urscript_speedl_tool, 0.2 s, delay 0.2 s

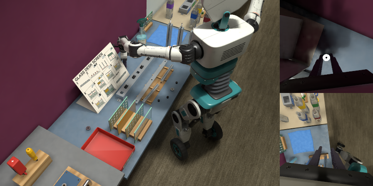R 518 989 1659, 0 100 0, 70 0 -71, 39. L -128 1372 1417, 0 100 0, -1 0 100, 30. Base. Camera 2108, -1 77 64, 100 1 0

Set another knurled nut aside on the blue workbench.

speedl(in_tool([0.000, 0.000, 0.000, 0.00, 0.00, 0.00]), a=5) # right
rq_move(178) # right
speedl(in_tool([0.000, 0.000, -0.034, 0.00, 0.00, 0.00]), a=5) # left
rq_move(255) # left
set_base([0.000, 0.000, 0.00])
